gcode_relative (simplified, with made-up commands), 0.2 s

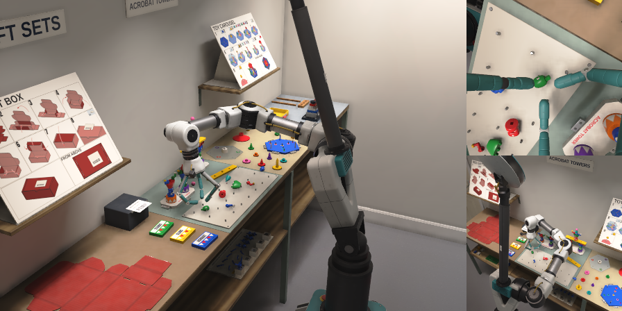R 551 112 23, -19 -5 -98, 98 -11 -18, 31, tips 0 -22 167, 19 11 167, -19 11 167. Camera -228 1682 1002, 35 -84 -40, -92 -39 0

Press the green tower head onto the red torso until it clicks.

G91 G1 X-1.3 Y-0.4 Z-4.7 A0.3 B0.5 C0.1 S31.7
